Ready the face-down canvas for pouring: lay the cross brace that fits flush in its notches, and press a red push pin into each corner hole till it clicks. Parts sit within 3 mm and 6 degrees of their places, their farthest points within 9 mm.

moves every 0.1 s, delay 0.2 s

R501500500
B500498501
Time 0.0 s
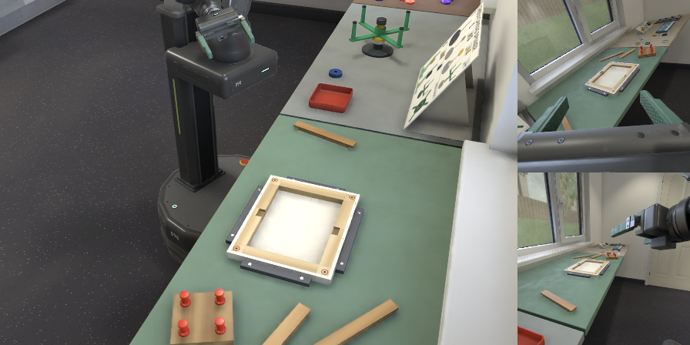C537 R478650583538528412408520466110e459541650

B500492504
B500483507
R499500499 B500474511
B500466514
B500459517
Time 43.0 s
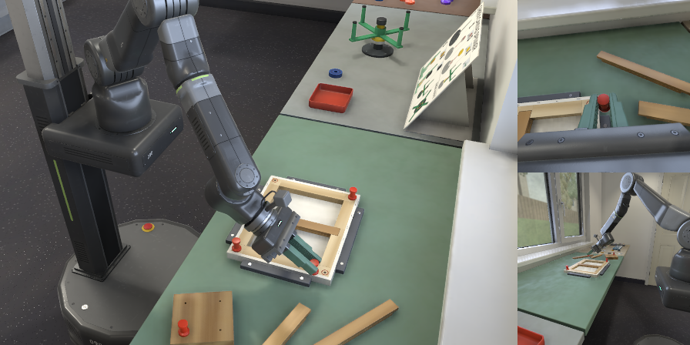C537 R526699434574560470463500407016e454582492

R507505506
R502504503
R499504501
R499505501
R499507501
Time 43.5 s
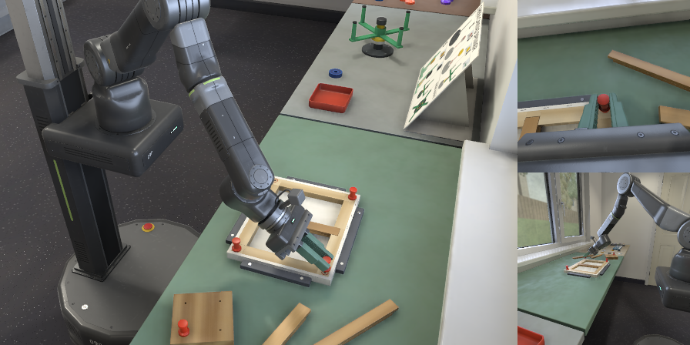C537 R531702438574560470463500407016e458584494

R499509501
R499512501
R499513501
hold
R500509501
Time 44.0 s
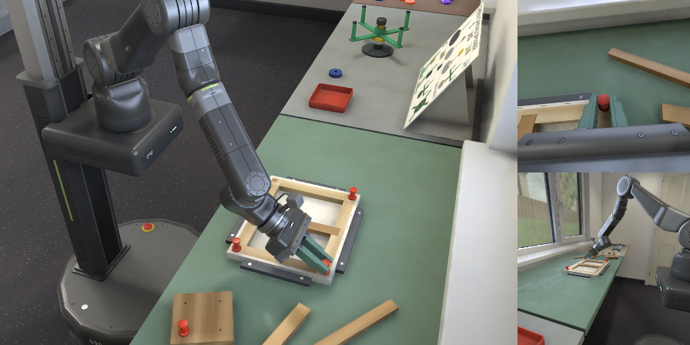C537 R531704438575559470463500407016e459587492

hold
hold
R499504501
R499501501501500502524
R499500501
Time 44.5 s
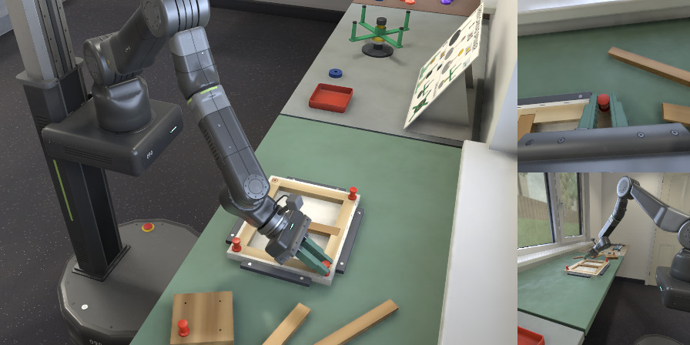C537 R531705438575559470463500407016e459588491

hold
hold
hold
hold
hold
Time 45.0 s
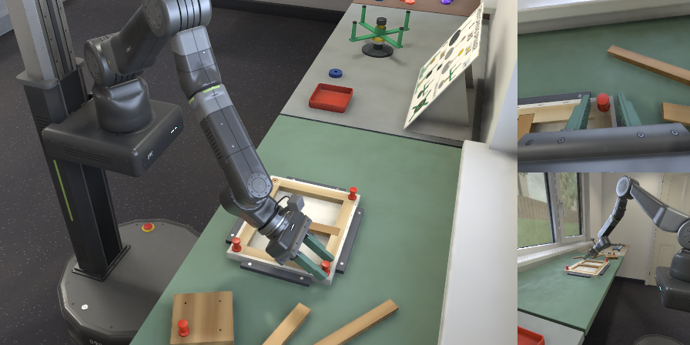C537 R531706438574560470463500407040e459587492

hold
R500495501
R499489501
R498483501
R495479499500501500500
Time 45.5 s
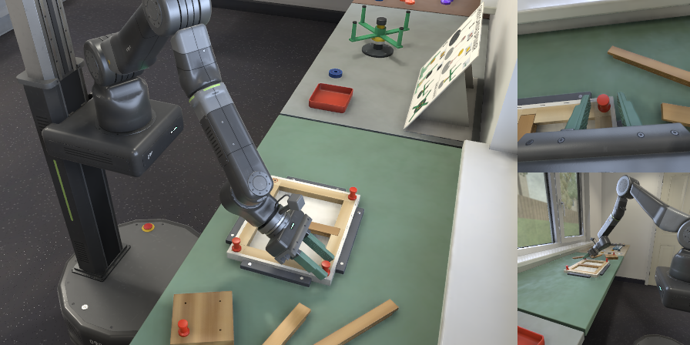C537 R531704438574560470463500407040e459587492

R484477493500503500500
R470479486500505500500
R459484480500507501500
R454490478500508501500
R452495477500509501500
